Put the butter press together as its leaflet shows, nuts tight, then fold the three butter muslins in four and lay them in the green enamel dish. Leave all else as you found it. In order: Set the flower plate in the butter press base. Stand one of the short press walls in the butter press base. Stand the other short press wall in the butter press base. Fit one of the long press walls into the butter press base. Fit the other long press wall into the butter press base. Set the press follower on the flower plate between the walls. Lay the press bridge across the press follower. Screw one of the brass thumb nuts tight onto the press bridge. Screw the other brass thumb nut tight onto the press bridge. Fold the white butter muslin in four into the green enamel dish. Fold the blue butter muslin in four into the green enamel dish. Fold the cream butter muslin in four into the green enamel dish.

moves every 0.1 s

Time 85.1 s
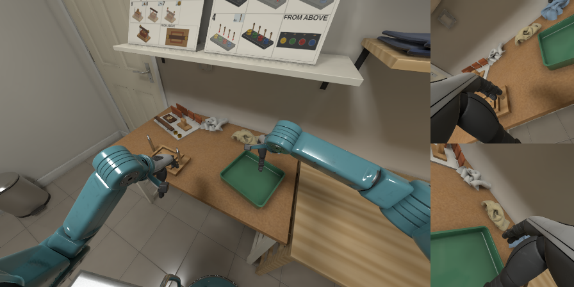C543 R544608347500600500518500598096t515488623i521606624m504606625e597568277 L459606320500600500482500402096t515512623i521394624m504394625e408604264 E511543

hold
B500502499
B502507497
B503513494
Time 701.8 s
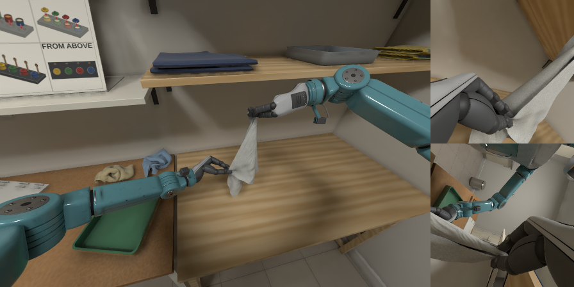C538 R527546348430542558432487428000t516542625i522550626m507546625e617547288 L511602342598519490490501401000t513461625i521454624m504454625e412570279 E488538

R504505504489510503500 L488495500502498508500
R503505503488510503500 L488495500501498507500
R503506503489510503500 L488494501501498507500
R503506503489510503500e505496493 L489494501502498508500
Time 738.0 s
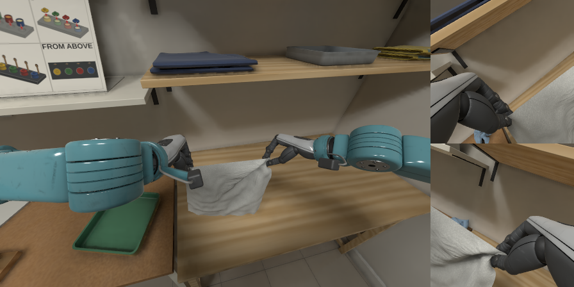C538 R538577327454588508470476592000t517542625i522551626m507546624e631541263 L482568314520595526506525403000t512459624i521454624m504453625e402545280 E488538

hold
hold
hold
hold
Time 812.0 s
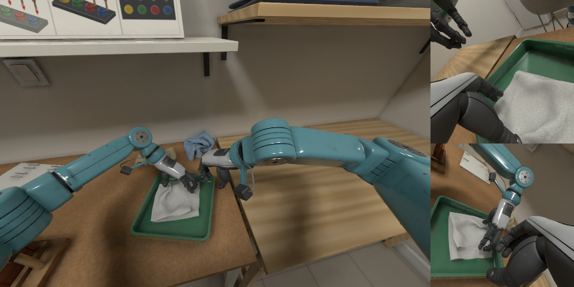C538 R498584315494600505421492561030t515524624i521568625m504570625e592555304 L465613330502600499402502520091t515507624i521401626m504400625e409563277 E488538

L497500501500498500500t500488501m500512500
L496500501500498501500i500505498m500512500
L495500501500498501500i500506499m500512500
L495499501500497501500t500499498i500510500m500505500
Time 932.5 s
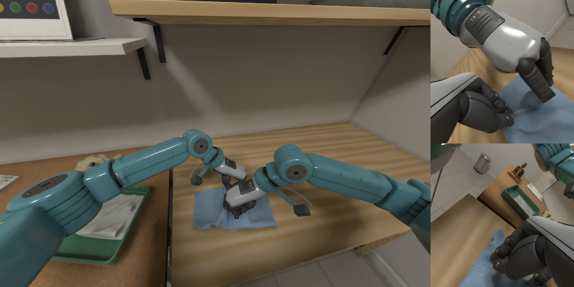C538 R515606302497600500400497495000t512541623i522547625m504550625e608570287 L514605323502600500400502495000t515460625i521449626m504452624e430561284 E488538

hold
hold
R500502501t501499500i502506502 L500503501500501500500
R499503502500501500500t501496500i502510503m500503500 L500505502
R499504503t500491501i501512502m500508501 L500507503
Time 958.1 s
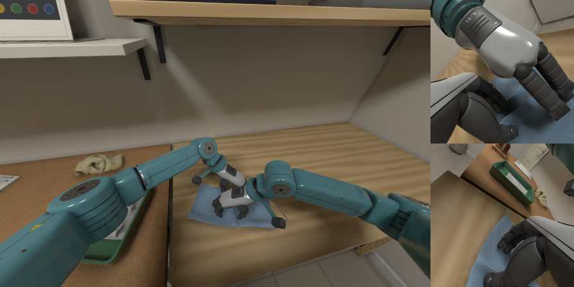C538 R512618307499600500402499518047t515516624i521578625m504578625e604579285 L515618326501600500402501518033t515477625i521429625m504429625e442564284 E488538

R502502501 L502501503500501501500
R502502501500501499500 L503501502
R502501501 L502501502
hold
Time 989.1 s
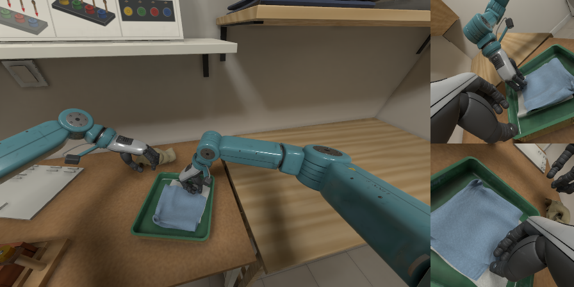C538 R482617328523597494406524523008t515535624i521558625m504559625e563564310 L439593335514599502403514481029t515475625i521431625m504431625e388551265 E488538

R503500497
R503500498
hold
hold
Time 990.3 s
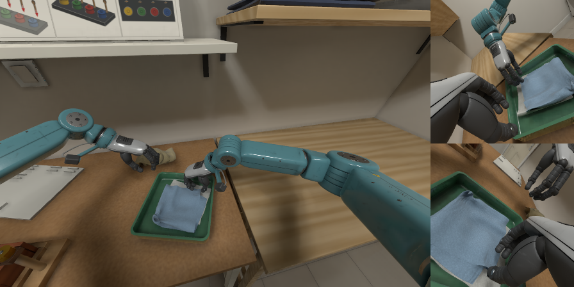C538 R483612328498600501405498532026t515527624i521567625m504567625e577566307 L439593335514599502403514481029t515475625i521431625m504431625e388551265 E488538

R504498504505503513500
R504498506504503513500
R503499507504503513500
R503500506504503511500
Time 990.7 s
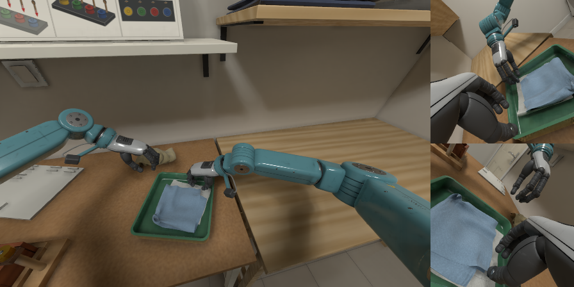C538 R484611331479597508409478535026t515526624i521567625m504567625e585571302 L439593335514599502403514481029t515475625i521431625m504431625e388551265 E488538

R502500504503502508500
R501501502
hold
hold
hold
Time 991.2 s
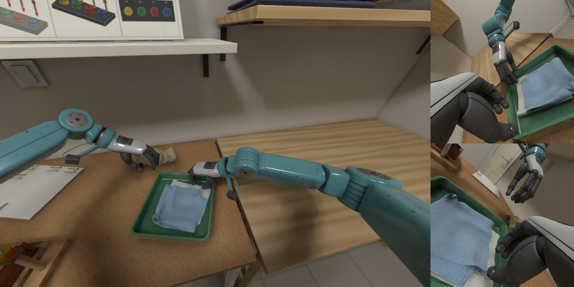C538 R484611332475596510411473536026t515526624i521567625m504567625e588573300 L439593335514599502403514481029t515475625i521431625m504431625e388551265 E488538

R500500500500502500500t500494500i500505500m500505500
R501500499499504499500t500493500i500507500m500507500
R501500498499506499500
R501500498499507498500
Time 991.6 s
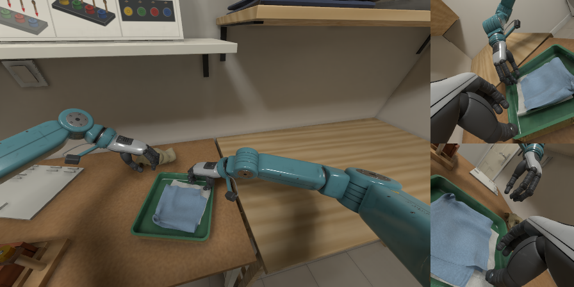C538 R484611332476596511412474540038t515521624i521573625m504573625e588574299 L439593335514599502403514481029t515475625i521431625m504431625e388551265 E488538

R502501497498509497500
R502501496498511497500
R501500497498512497500
R501500497498512497500
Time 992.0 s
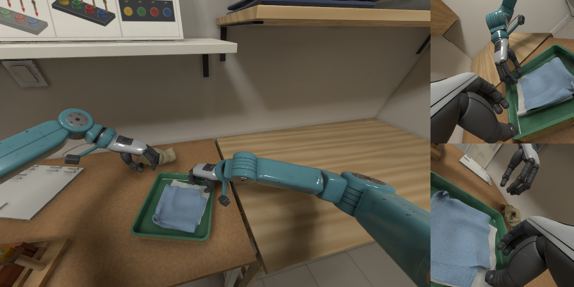C538 R485611330482598511419479554040t515520624i521574625m504574625e586577299 L439593335514599502403514481029t515475625i521431625m504431625e388551265 E488538

R500501497497512497500
R500502497497512497500e490503503
R500502497498512496500
R500501497498512496500
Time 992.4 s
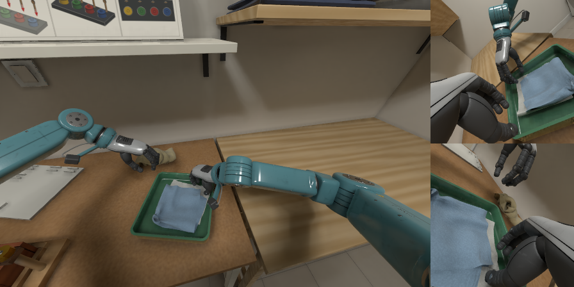C538 R486612329488599510429484569040t515520624i521574625m504574625e581578300 L439593335514599502403514481029t515475625i521431625m504431625e388551265 E488538

R500501497498511497500
R500502497497511497500
R499503497497512498500
R498504497497512498500
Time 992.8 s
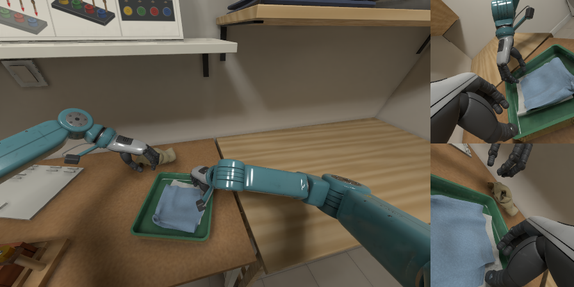C538 R486613328493600507441490580040t515520624i521574625m504574625e576580300 L439592335514599502403514481029t515475625i521431625m504431625e388551265 E488538

R497505497497512498500
R498506498498511498500
R499507498499507498500
R500508499499503499500
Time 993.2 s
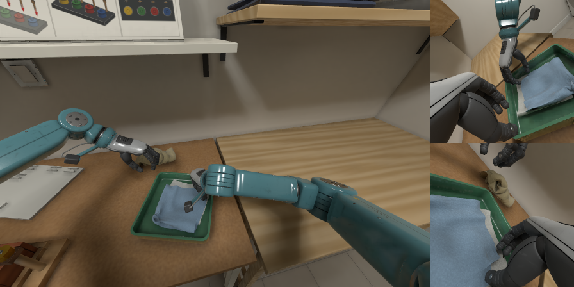C538 R485615326497600505454494588040t515520624i521574625m504574625e570583300 L439592335514599502403514481029t515475625i521431625m504431625e388551265 E488538

R500507500
R500506500
R500503500500500500500
R500501500
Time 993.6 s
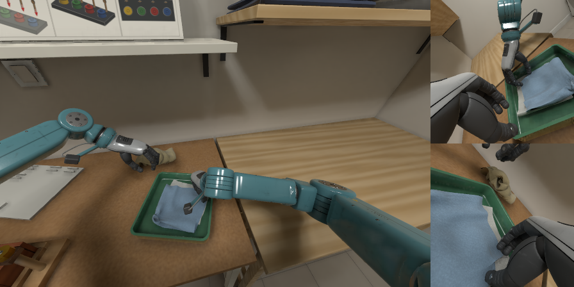C538 R485617326497600504455495589040t515520624i521574625m504574625e570584299 L439592335514599502403514481029t515475625i521431625m504431625e388551265 E488538

hold
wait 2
R500501499
R501502498
R501503498
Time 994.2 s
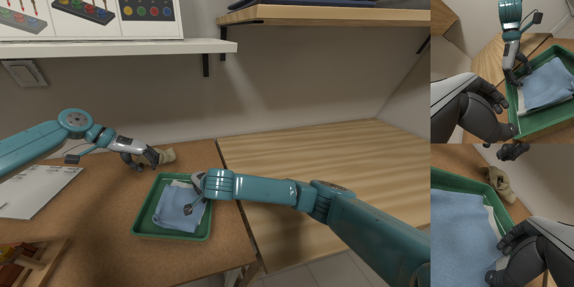C538 R485618326497600504455495589040t515520624i521574625m504574625e570584299 L439592335514599502403514481029t515475625i521431625m504431625e388551265 E488538

R500504499
R500504500
R500505500
hold
R500503500t501500500
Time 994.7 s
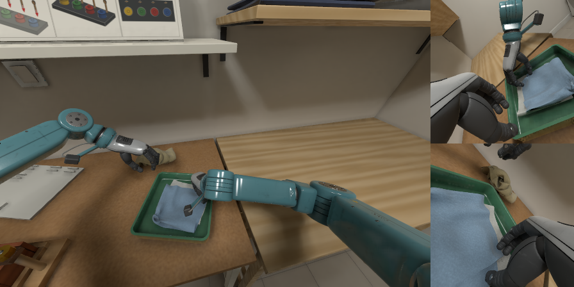C538 R485619326497600504455495589040t514520624i521574625m504574625e570584299 L439592335514599502403514481029t515475625i521431625m504431625e388551265 E488538

R500502500
hold
R500502500501500500500
hold
hold
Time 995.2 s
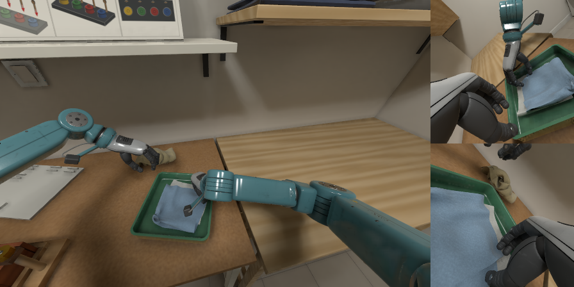C538 R485619326497600505455495589040t515520624i521574625m504574625e570584299 L439592335514599502403514481029t515475625i521431625m504431625e388551265 E488538

R500501499
Rt502499501
R500502500
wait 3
R500502500498500499500t501499500
R500503500497500498500
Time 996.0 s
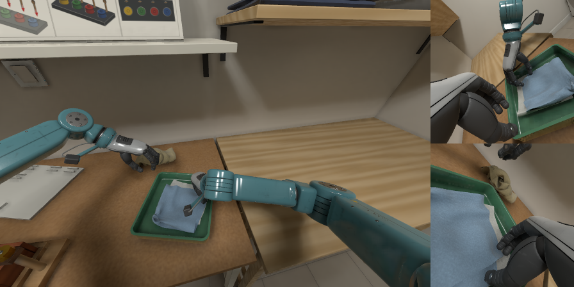C538 R485618326498600504455496589040t515520625i521574625m504574625e570584299 L439592335514599502403514481029t515475625i521431625m504431625e388551265 E488538

R500502501
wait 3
R500502499
Ri501499500
hold
hold
R500503500t500499500
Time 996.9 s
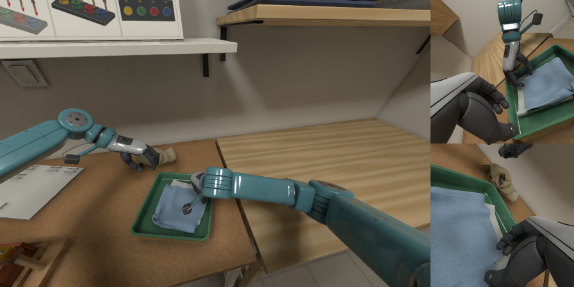C538 R485619326499600502455497589040t516519625i522574625m504574625e570584299 L439592335514599502403514481029t515475625i521431625m504431625e388551265 E488538

R500503500499500500500
R500502500498500499500
Rt499500500i499500501
hold
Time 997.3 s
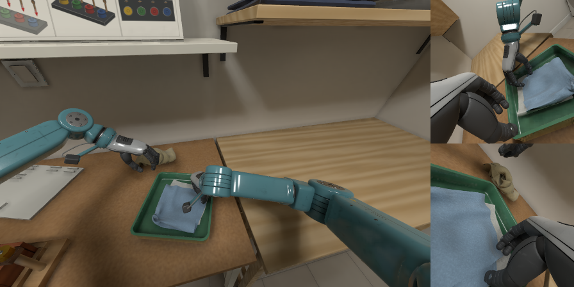C538 R485619326500600501455499589040t515519625i521573625m504574625e569584299 L439592335514599502403514481029t515475625i521431625m504431625e388551265 E488538

hold
R501503500i500501500
hold
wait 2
Rt502513500
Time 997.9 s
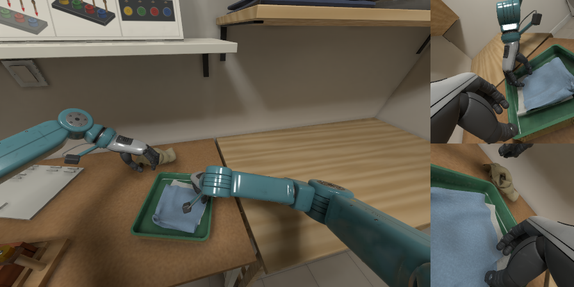C538 R485619326499600501454499589039t515519625i521574626m504574625e569584299 L439592335514599502403514481029t515475625i521431625m504431625e388551265 E488538

Rt501513501
Rt501514500
Rt501514499
hold
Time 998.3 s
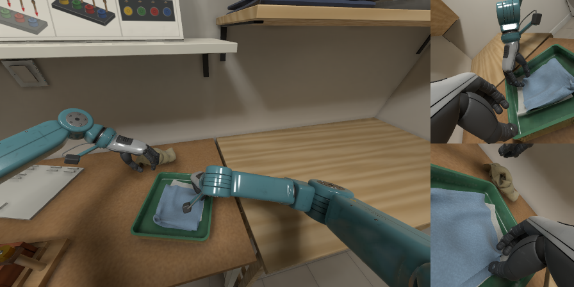C538 R485619326499600501454499589023t516536625i521574626m504574625e569584299 L439592335514599502403514481029t515475625i521431625m504431625e388551265 E488538

hold
hold
hold
hold
R501503500499503500500
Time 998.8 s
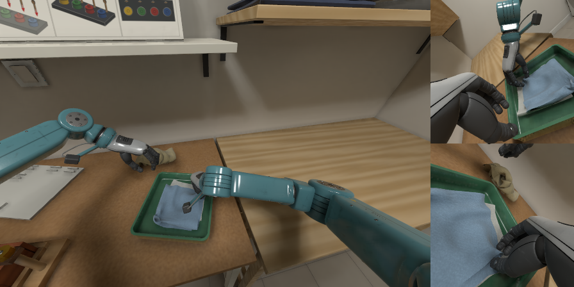C538 R485619326499600501455499589019t517541624i521574626m504574625e569584299 L439592335514599502403514481029t515475625i521431625m504431625e388551265 E488538

R501502500499507500500
R501502500500509499500
R501503500500510499500
R501502500499511500500
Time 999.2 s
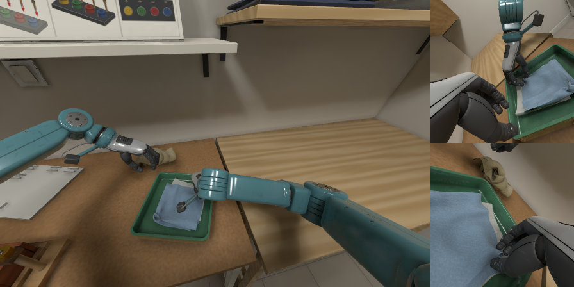C538 R485619326499600501467499594019t517541624i521574626m504574625e567585299 L439592335514599502403514481029t515475625i521431625m504431625e388551265 E488538

R502502500499511500500
R501502501500511499500
R501502501500511499500
R501503500499511500500
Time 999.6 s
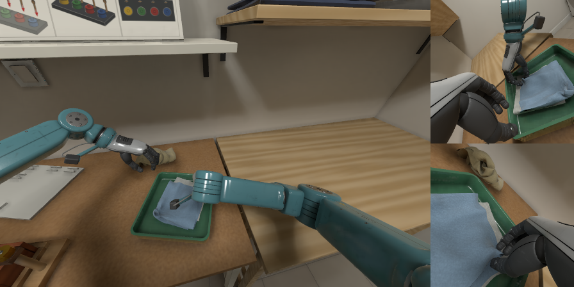C538 R486619326499600501482499598018t517541624i521574626m504574625e563587298 L439592335514599502403514481029t515475625i521431625m504431625e388551265 E488538

R501502500499511500500
R502502500499508499500
R501502500499504499500
hold
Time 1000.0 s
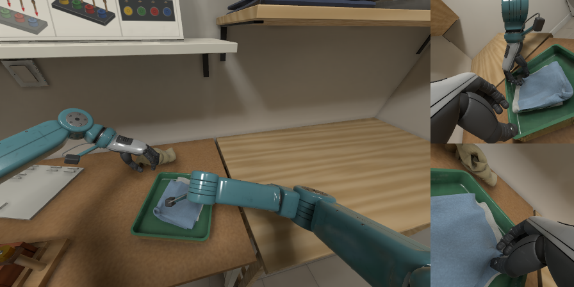C538 R486619326499600501491499600019t517541624i521574626m504575625e560588297 L439592335514599502403514481029t515475625i521431625m504431625e388551265 E488538

hold
R501495500
R502489500500500500500
R502483500502496500500
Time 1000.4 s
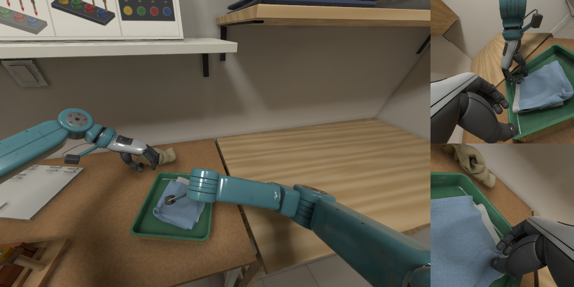C538 R486615326499600501490499600019t517541624i521574626m504575625e560587298 L439592335514599502403514481029t515475625i521431625m504431625e388551265 E488538

R503481500503491500500
R505482500504488500500
R507484499504488500500
R506491499502492500500
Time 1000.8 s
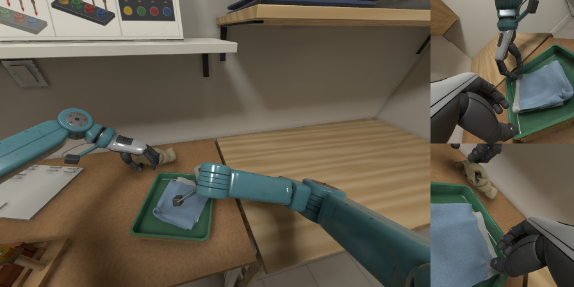C538 R488608326499600507474493596018t517541624i521574626m504575625e565584300 L439592335514599502403514481029t515475625i521431625m504431625e388551265 E488538

hold
R500500500
Rt500495500i500494500m500494500 Lt500497499i500501500m500501500
R499499499500499500500t498484501
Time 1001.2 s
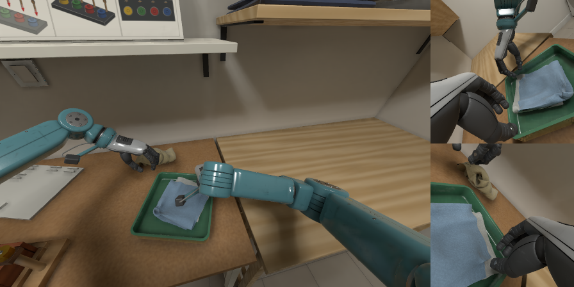C538 R489608326499600506473494596018t517539624i521571626m504572625e566584300 L439592335514599502403514481027t515474624i521432625m504431625e388551265 E488538

R497498498500497500500 Lt500491498i500505499m500502499
R495497497500496500500t499489500 L500501500500501499500t500499500i500502500m500503500
R494496496500494500500 L501501500t500495499i500504499m500502500
R492495495499492500500 L501502500500501499500t500503501i500499501m500499501
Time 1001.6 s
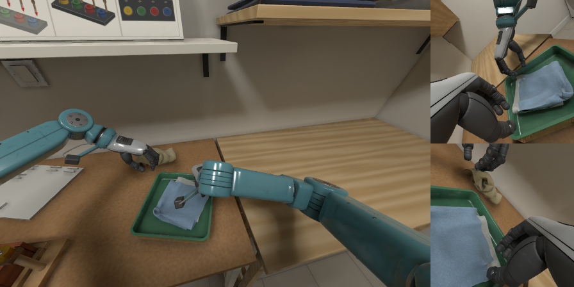C538 R487607324498600506466494594028t515525624i521568626m504569625e566583300 L439593335515599502403515482019t515469624i521436625m504434625e389551265 E488538

R491494494499491500500 L501502501500501499500m500501500
R488494493499490500500 L501503501500502499500m500501500
R486494492499488500500 L502503500501502499500
R486494492499487500500 L502503500501502499500
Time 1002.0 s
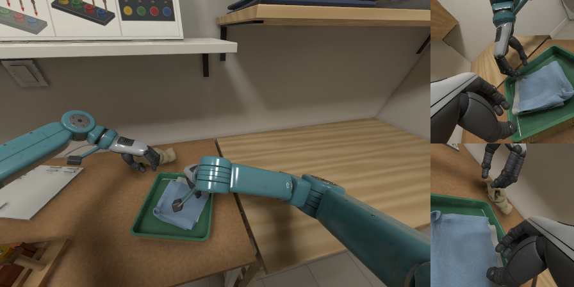C538 R481604321498600504451495587029t515525624i521568626m504569625e564581301 L440594335517599503403517484023t515472624i521434626m504434625e389552266 E488538

R486495493499487500500 L502504500500502499500
R485496493499487500500 L503504501500502498500
R484497493499487500500 L503504501500502498500
R484498494499487499500 L503504501500503498500
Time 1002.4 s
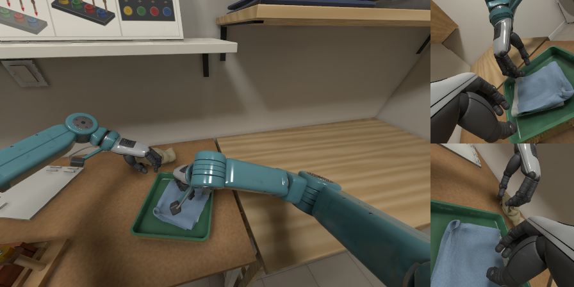C538 R475602318498600503435497576029t515525624i521568626m504569625e561580302 L441596336519598502403519488023t515472624i521434626m504434625e391553267 E488538

R484500494499487499500 L503504501501503498500
R483501494499487499500 L503504501501504498500
R482501494499487499500 L503505500500504498500
R482501494499488499500 L503505501500504498500
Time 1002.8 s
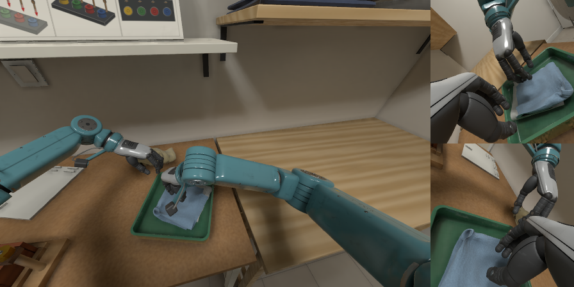C538 R467603315499600501422499562029t515525624i521568626m504569625e557578303 L443597336522597501403522493023t515472624i521434626m504434625e393555268 E488538

R482501494499488499500e488493503 L503505501500504498500
R482501494499487499500 L504506501500504498500
R482502495499487499500 L505507501500504498500
R483502496499487499500 L505507501500504498500
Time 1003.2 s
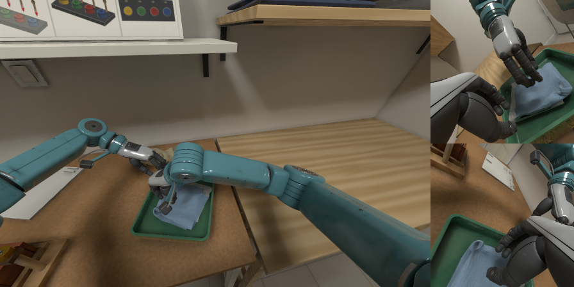C538 R460603313501600499411502546029t515525624i521568626m504569625e551576304 L445600336525597500403525499023t515472624i521434626m504434625e396557271 E488538

R484502496499487498500 L506507501500504498500
R485504496499488499500 L508509501500505497500
R485505497499490499500 L510511501500506496500
R487508497500492499500 L514514501500507496500
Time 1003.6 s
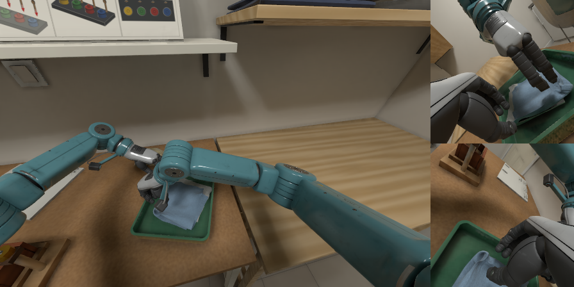C538 R453605312504600499405504531029t515525624i521568626m504569625e546574304 L449604337530595498405530507023t515472624i521434626m504434625e401560273 E488538

R488511498500493499500 L517517501500507496500
R491513499500494499500 L516518501499506497500
R495513500 L512517501499504498500
R498512500500499500500 L508515500500502499500
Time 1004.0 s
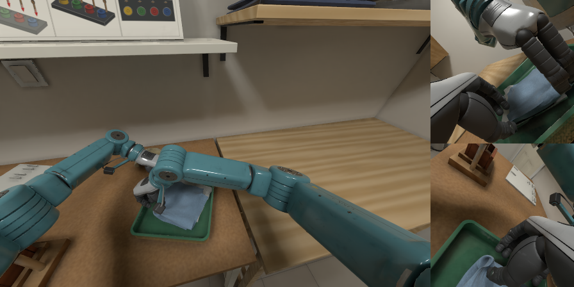C538 R450611311505600499403505525029t515525624i521568626m504569625e542575303 L455611337534594494407535514023t515472624i521434626m504434625e411563278 E488538

R500511500 L505513500
R500509500 L503510500
R500508500 L503508500
R500505500 L501505500
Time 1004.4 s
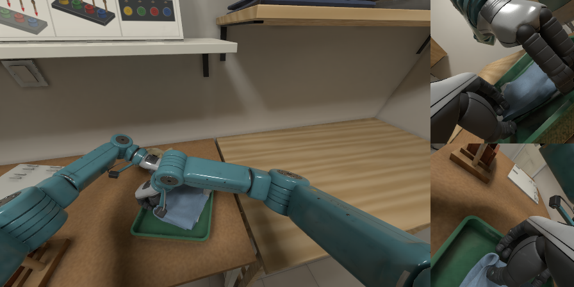C538 R450614311505600499403505524029t515525624i521568626m504569625e542577302 L456616337534594495407534514023t515472624i521434626m504434625e413565278 E488538

hold
hold
R500501500t500502500i500497500m500499500 L500500500t500499500i500503500m500501500
R500502500t500506500i500493500m500495500 L500501500t500495500i500507500m500505500
R500502500m500495500
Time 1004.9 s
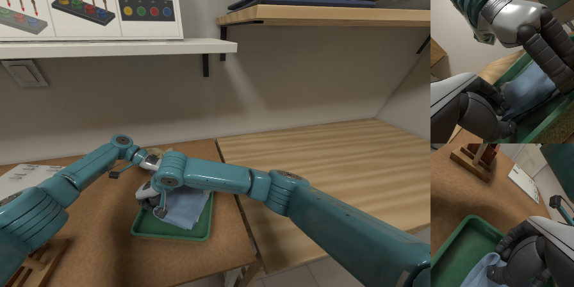C538 R450615311505600499403505524025t515527624i521566626m504567625e542577302 L456616337534594495407534514019t515470624i521436626m504436625e414565278 E488538

Rt500505500i500493500m500495500 Lt500495500i500507499m500505500
Rt500504500i500493500m500495500 Lt500495500i500507499m500505500
Rt500504500i500493500m500495500 Lt500496500i500506500m500505500
Rt500504500i500493499m500495500 Lt500495500i500505500m500505500
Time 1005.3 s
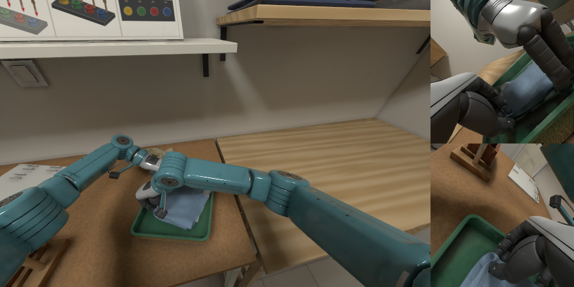C538 R450615311505600499403505524011t515532624i521557626m504561626e542578302 L456616337534594495407534514006t515464625i521445625m504442625e414565278 E488538

Rt500505500i500492499m500495500 Lt500495500i500505500m500505500
Rt500505500i500493499m500494500 Lt500495500i500506499m500505500
Rt500506500i500493499m500494500 Lt500494500i500506499m500505500
Rt500507499i500494498m500494499 Lt500492499i500506498m500506499
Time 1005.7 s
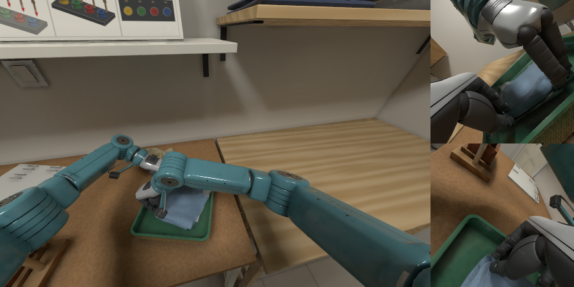C538 R450615311505600499403505524002t514536625i521551626m504554626e542577302 L456616337534594495407534514000t515462626i522448626m504448626e414565278 E488538

Rt501508499m500494499 Lt500496499m500506499
Rt501504499i500498499m500494499 Lt501485495i498510497m500504498
Rt501510497i499494498m500498499 Lt503474489i497517493m500507495
Rt502522492i498487494m501495496 Lt504465483i497522489m501510493
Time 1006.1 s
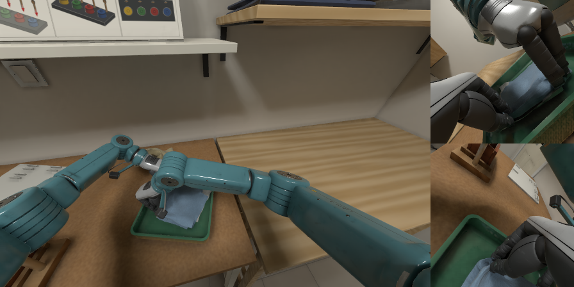C538 R450615311505600499403505525000t514536626i522549625m504550626e542577302 L456616337534594495407534514000t514461625i522449626m504450625e414565278 E488538

Rt504533486i497481491m501492495 Li497523489m501510494
Rt504535484i496479489m501490494
Rm500490495 Lt505467484m500509495
hold
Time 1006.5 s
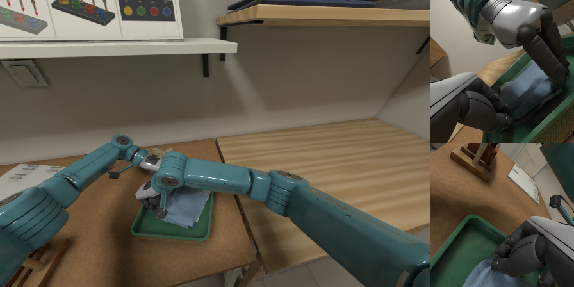C538 R450615311505600499403505524000t513539625i522549625m505550625e542577302 L456616337534594495407534514000t513460625i521449626m504451625e414565278 E488538

hold
hold
R501498500 L501497500500501501500
R501494501500499501500 L502493499501501503500
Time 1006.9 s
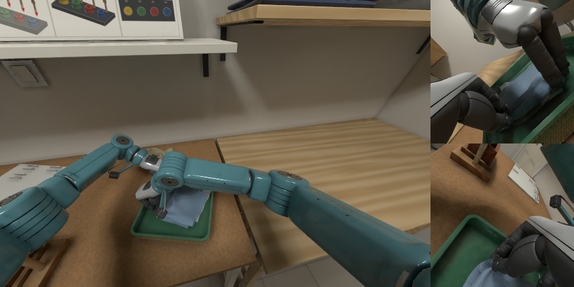C538 R450615311505600499403505524000t512539625i521549625m503549625e542577302 L456616337533594495407534514000t513460625i521449626m504451625e414565278 E488538

R502490501 L503489498501500505500
R504487501500500501500 L503486498501500505500e487489498
R505485501500500501500 L504485498501500505500
R506486501500499501500 L505485498501500505500
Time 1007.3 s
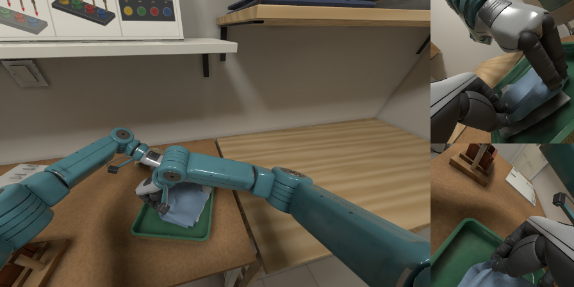C538 R452609311503600499403503524000t512539625i521548625m503549625e544576303 L458610336526596496405527515000t513460625i521449626m504451625e409561277 E488538

R507486499500498501500 L506485498501499505500
R508486498500498502500 L508486498500499505500
R509486498 L509486497500499504500
R510487497500499501500 L510486497501500504500
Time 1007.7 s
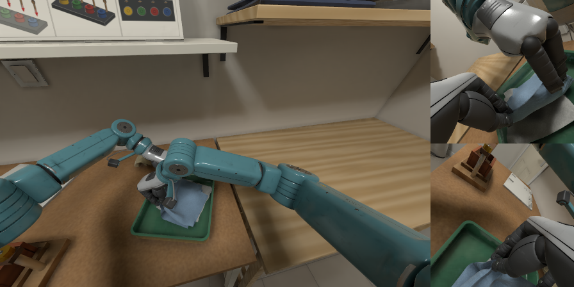C538 R455604311501600499402501521000t512539625i521548625m503549625e548574304 L460604335519598497403520514000t513460625i521449626m504451625e406558277 E488538

R508489497500499501500 L508489497501500503500
R506492498500499501500 L506492498500500502500
R504496499 L503496499
hold
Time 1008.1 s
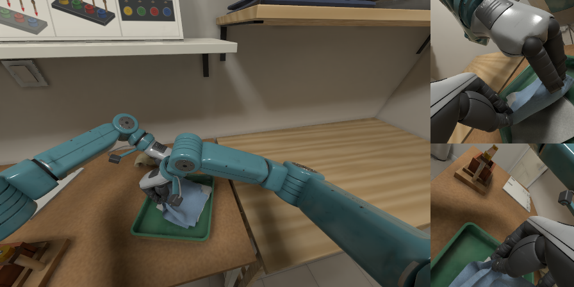C538 R458600310500600500402500520000t512539625i521548625m503549625e550574305 L463601334516599498402516514000t513460625i521449626m504450625e406555277 E488538

hold
hold
R501498499 L502498500
R504496499 L504496500
R507493500 L506493500
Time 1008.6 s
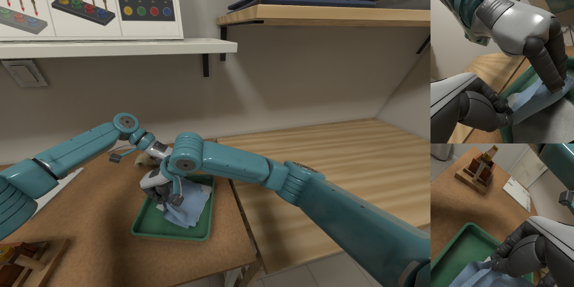C538 R458599310500600499402500520000t512539625i521548625m503549625e551573305 L464600334516599497402516514000t513460625i521449626m504450625e406555278 E488538

R509491500 L508492500
R511489499 L510489499
R513487499e511492504 L511487499
R514487499 L512487499
